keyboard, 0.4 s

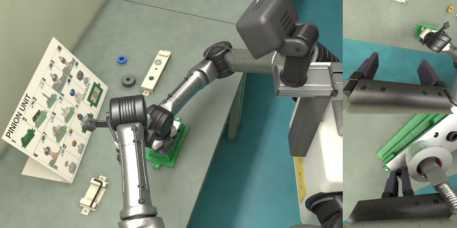R -107 1213 680, 0 100 0, 76 0 65, 12. L -143 886 500, -4 100 8, 34 -6 94, 94. Base. Camera 1285, -5 83 56, 100 6 0

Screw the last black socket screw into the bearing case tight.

R> a5 s3 e23 x12
